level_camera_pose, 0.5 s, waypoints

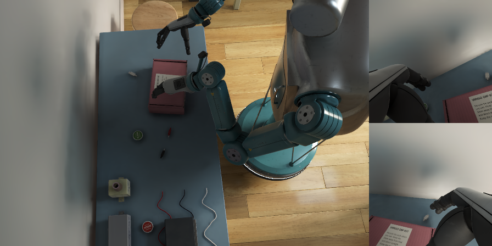R -48 1040 691, -18 81 -56, -97 -6 23, 96, tips 15 -12 123, 21 104 125, 4 106 125. L -58 1041 510, -19 96 20, 96 13 25, 96, tips 15 12 123, 21 -104 125, 4 -106 125. Base. Camera 1221, -1 94 35, 100 1 0
R488760423482581444403494523096t500500500i500500500m500500500 L485760378481596520596513525096t500500500i500500500m500500500 B500500500

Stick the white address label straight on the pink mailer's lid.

done
